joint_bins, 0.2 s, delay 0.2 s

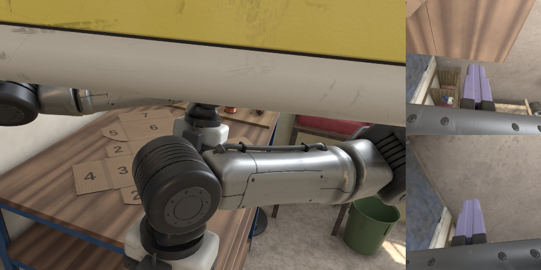R joints 30 11 -113 123 24 -99 137, 71 15 973, 0 0 -100, -30 -95 0, 0. L joints 33 17 -74 102 47 -101 58, 322 19 982, -19 6 -98, -30 -95 0, 0. Torso joints 591. Base. Camera -165 -25 1329, 88 6 -47, 11 -99 8

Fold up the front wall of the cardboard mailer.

128 128 128 128 128 128 128 0 128 128 128 128 128 128 128 0 128 173 112 152
